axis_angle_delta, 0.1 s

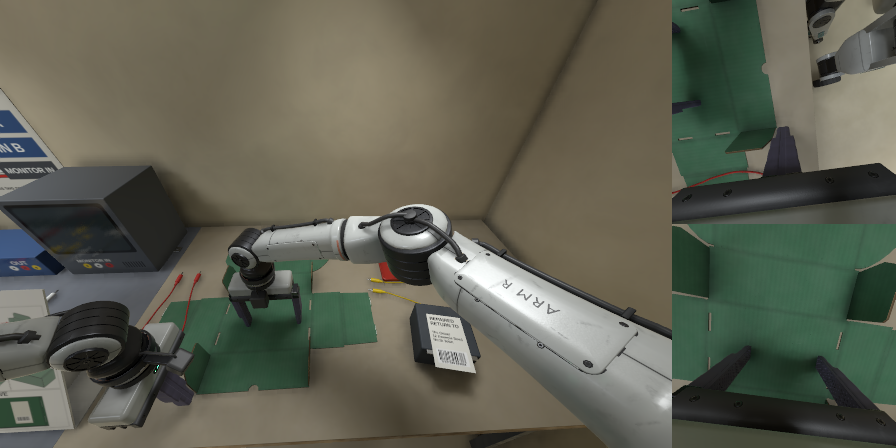R 482 89 15, 0 0 -100, -13 -99 0, 120. L 335 250 43, 0 0 -100, -99 12 0, 0. Base. Camera 152 -17 575, 77 -14 -62, -18 -98 0

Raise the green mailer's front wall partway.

right position: 0.1 0.1 -0.9
left position: 0.5 0.0 0.0; rotation: -0.31 0.94 -0.13 0.2; gripper: 0.0
